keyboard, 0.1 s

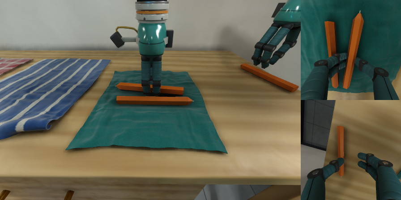R 345 126 351, -1 100 -1, -94 -1 -35, 33, tips 0 -25 145, 12 24 146, -12 25 146. L 4 170 273, 1 100 0, 5 0 100, 15, tips 0 16 145, 12 -15 146, -12 -17 146. Base. Head 0 38. Camera 971, 0 61 79, 100 0 0

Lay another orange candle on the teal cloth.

R> d8 f2 w3 e2 x1 L> x14
